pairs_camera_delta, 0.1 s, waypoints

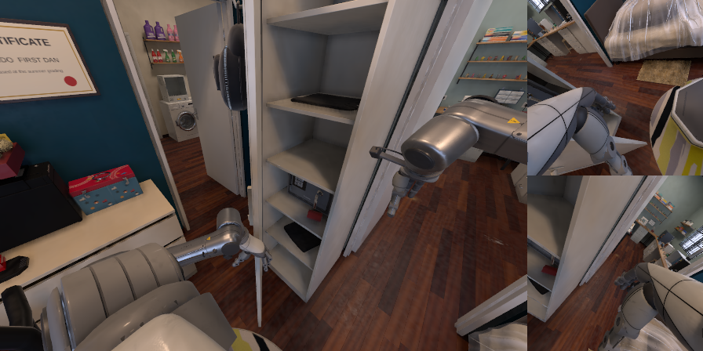R 373 71 500, 0 84 54, 71 -38 59, 104, tips 9 -10 133, 25 112 135, 7 113 135, -11 113 131. L -50 347 672, -22 85 48, -97 -13 -22, 104, tips 9 10 133, 25 -112 135, 6 -113 135, -11 -113 131. Camera 1589, 0 -84 -54

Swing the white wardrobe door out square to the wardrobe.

R: position x=+0 y=+0 z=+0 rotation rx=+0.1 ry=+0.0 rz=+0.0 | L: position x=+38 y=+34 z=+44 rotation rx=+14.3 ry=-11.7 rz=+1.1
